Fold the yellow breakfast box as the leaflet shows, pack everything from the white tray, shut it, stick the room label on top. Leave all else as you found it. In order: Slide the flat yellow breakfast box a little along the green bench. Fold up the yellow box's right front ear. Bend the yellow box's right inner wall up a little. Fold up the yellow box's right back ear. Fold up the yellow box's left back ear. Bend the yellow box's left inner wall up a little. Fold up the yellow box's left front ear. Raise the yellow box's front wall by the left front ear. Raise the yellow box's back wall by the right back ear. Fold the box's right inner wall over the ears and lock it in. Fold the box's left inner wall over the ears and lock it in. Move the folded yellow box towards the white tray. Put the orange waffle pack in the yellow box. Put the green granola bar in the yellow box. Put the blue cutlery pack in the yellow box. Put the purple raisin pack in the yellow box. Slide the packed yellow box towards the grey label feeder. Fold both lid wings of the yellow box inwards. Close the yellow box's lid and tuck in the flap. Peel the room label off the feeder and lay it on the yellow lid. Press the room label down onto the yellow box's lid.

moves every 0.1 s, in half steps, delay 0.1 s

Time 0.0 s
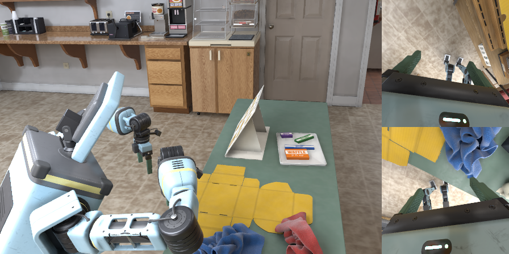C523 R479698524500600500545500411110e487654449 L439709629500600500544500410110e373665668

hold
B501502499
B503506498
B506511496
B510517493
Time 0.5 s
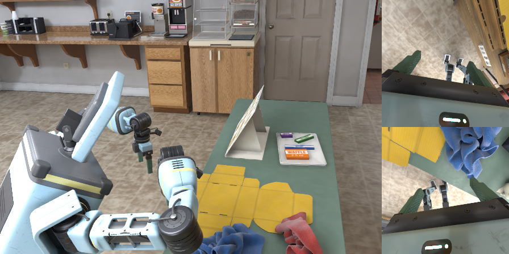C523 R479698525500600500544500410110e487654450 L440709630500600500543500410110e374665669

B513522491
B515526489
B517530488
B519533487
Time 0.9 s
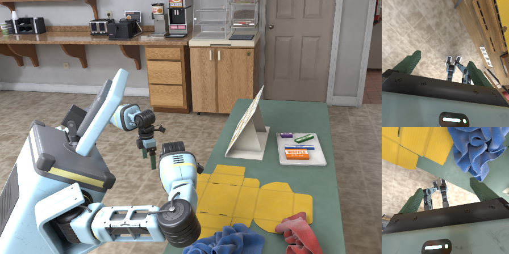C523 R480698534500600500542500409110e486654457 L444709639500600500541500409110e378665679

B520534486
B521535485
B521535485
B520535486
